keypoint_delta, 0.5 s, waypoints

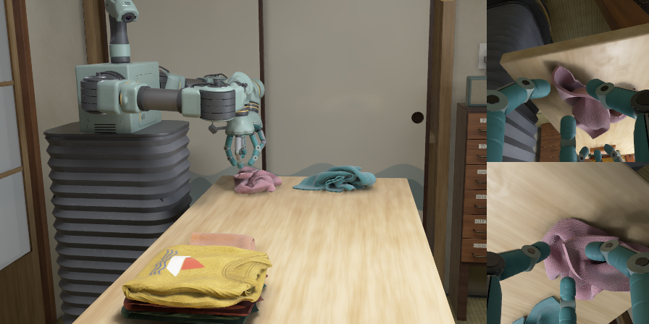R -16 372 1816, 2 100 -1, 15 0 99, 42, tips 0 -29 146, 25 14 147, -25 14 147. L 4 387 2053, -9 91 -42, 99 14 10, 43, tips 0 30 147, 26 -15 147, -26 -14 146. Base. Camera 1290, -1 20 98, 100 3 0

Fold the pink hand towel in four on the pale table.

R504503499491500498499500506t500500500i500500500m500500500 L490511503505496491497492487t500500500i500500500m500500500 B500501500
